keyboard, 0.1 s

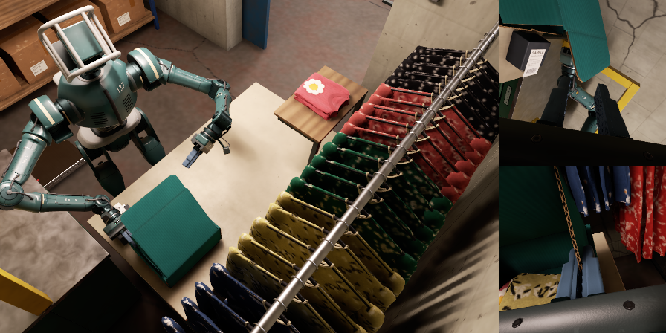R -389 1331 498, 71 23 -66, -68 1 -73, 3. L -203 1161 749, -61 42 -67, -10 -89 -45, 30. Base. Camera 1501, 2 84 54, 100 -3 0

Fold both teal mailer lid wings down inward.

R> d1 w1 z2 L> d1 f3 w2 q1 j3
